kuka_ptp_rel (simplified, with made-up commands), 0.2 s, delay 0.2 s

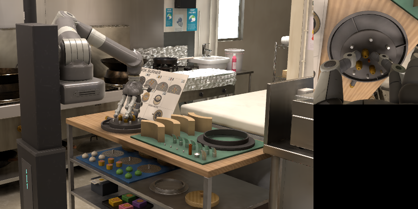R joints -77 72 -63 106 56 73 111, 502 260 72, -4 -2 -100, -88 -46 4, 25, tips 0 -25 175, 30 121 160, 0 23 178, -30 122 159. Torso joints 888. Camera -743 -1751 632, 56 80 -21, 82 -57 1

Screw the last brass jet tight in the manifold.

PTP_REL {A1 1.98, A2 -4.01, A3 4.27, A4 0.56, A5 -2.61, A6 -6.25, A7 -20.52}
GRIP(24.4)
SET_ring({ring_x 0.0, ring_y -1.0, ring_z 0.2})
